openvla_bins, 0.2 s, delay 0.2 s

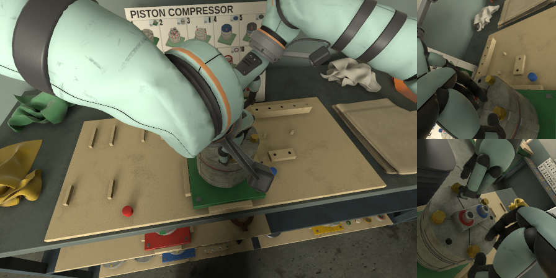R 59 -58 402, 0 62 78, -87 38 -31, 11, tips 14 23 90, 15 56 92, 6 37 62. L 44 21 340, 0 62 78, -54 66 -53, 11, tips 15 -23 91, 14 -56 92, 5 -37 62. Base. Head -1 37. Camera 459, 0 -63 -78

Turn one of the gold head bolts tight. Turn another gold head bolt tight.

128 133 133 128 128 128 35 128 128 128 128 128 128 128 128 128 127 132 133 128 128 128 37 128 128 128 128 128 128 128 128 128 128 128 128 128 128
